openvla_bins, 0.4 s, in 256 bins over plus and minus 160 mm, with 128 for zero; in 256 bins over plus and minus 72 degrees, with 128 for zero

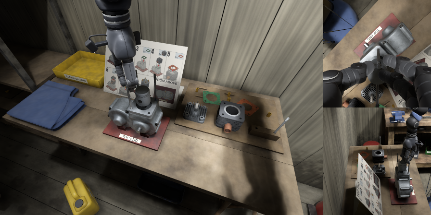R -104 -78 510, 0 68 74, -40 -67 62, 10, tips 0 -16 176, 15 19 178, -15 13 177. Base. Camera 606, 0 -68 -74

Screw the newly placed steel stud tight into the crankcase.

127 126 129 128 100 98 22 128 127 128 128 126 128 128 129 128 128 128 128
